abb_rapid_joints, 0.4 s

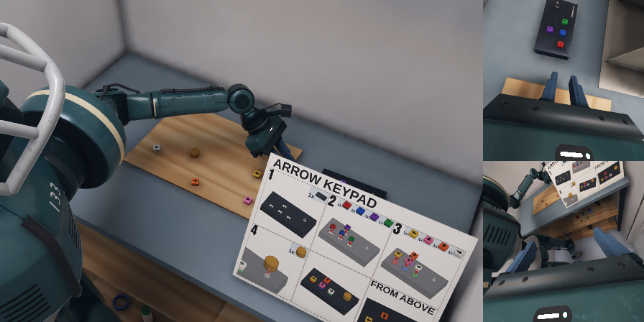R joints 38 72 -16 119 -47 81 -25, 344 -204 1180, -6 84 -55, 92 -17 -35, 110. L joints -31 48 39 89 82 -58 135, 355 590 876, 64 -11 -76, -18 -98 -1, 23. Torso joints 452. Base. Camera 491 -307 1852, -19 65 -73, 95 30 2
T_ROB_R: MoveAbsJ [38.1,71.9,-16.5,118.6,-46.7,80.9,-24.9], vmax, fine, tool0;
T_ROB_R: g_MoveTo 110.0;
T_ROB_L: MoveAbsJ [-31.5,47.6,39.5,89.1,82.0,-57.5,135.2], vmax, fine, tool0;
T_ROB_L: g_MoveTo 23.4;
Set_torso [452.0];
Set_base [0.0,0.0,0.0];

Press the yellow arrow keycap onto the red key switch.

T_ROB_R: MoveAbsJ [38.2,71.8,-16.5,118.6,-46.8,80.9,-24.9], vmax, fine, tool0;
T_ROB_L: MoveAbsJ [-43.5,36.6,53.9,94.1,88.5,-62.1,122.8], vmax, fine, tool0;
Set_base [0.0,-0.1,0.0];
